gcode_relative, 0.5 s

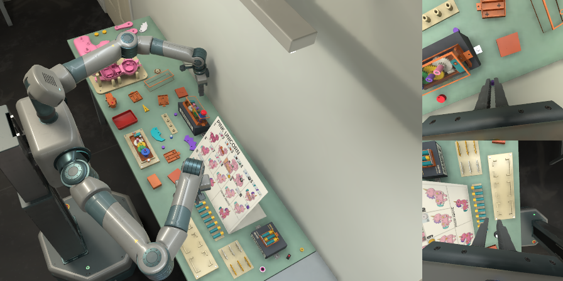R 437 -428 967, 0 0 -100, -97 26 0, 24. L 796 175 856, 7 0 -100, 26 97 2, 10. Base. Camera 101 -1072 2421, 31 49 -81, 88 -48 4

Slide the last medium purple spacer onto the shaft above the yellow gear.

T2 G91 G1 X-40.0 Y-14.7 Z87.6 A0.2 B0.2 C-7.3 S0.0
